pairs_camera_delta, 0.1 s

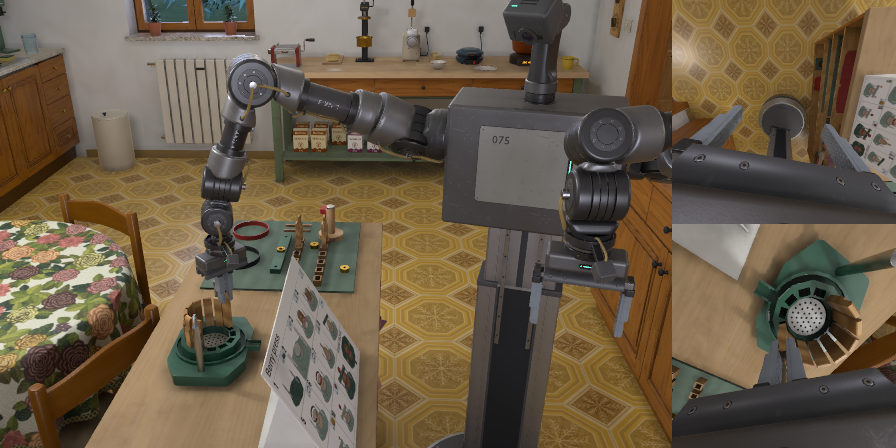R -262 171 1513, 2 91 42, -75 29 -59, 8. L 367 148 977, 2 91 42, -94 -12 31, 110. Base. Camera 932, -2 -91 -42

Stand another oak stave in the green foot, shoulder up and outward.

R: position x=+1 y=+2 z=-1 rotation rx=+0.0 ry=-0.5 rz=-0.2 grip=-8 | L: position x=+0 y=+0 z=+0 | base forward=+0 left=+0 turn_left=+0.0
